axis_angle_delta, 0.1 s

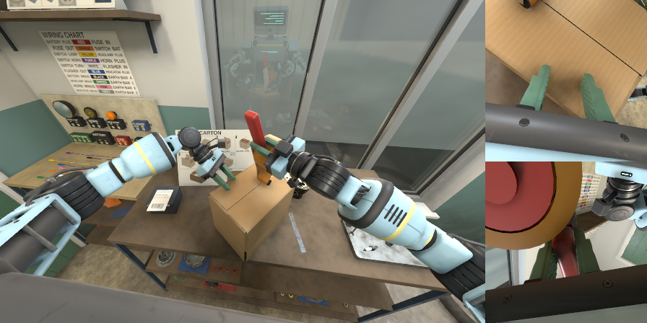R 515 21 410, 62 79 2, -72 57 -40, 22. L 507 113 234, -13 -64 -75, -98 20 -1, 40. Base. Head 8 39. Camera 106 11 666, 77 10 -63, 13 -99 0

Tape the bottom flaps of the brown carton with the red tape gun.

right position: 0.1 0.0 -0.5; rotation: 0.33 0.94 0.02 1.1; gripper: 0.0
left position: 0.1 0.0 -0.9; rotation: 0.94 0.20 0.27 0.8; gripper: 4.0
base: 0.0 0.0 0.0
